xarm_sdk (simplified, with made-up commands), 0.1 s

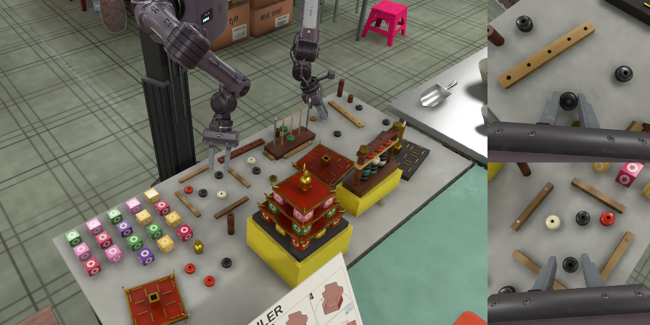R 352 -318 868, 17 -47 -87, -94 -34 0, 38. L 527 159 845, 46 17 -87, 33 -94 0, 27. Base. Camera 933 -1152 1812, -37 64 -67, 86 50 0
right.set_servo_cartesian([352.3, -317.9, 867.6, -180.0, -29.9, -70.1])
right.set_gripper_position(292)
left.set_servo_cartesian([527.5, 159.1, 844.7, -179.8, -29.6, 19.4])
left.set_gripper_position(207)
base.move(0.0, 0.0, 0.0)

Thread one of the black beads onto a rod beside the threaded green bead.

right.set_servo_cartesian([352.1, -317.8, 867.8, -179.9, -29.9, -70.2])
left.set_servo_cartesian([518.3, 150.8, 876.9, -179.7, -29.5, 15.9])
left.set_gripper_position(10)
base.move(0.1, 0.0, 0.0)
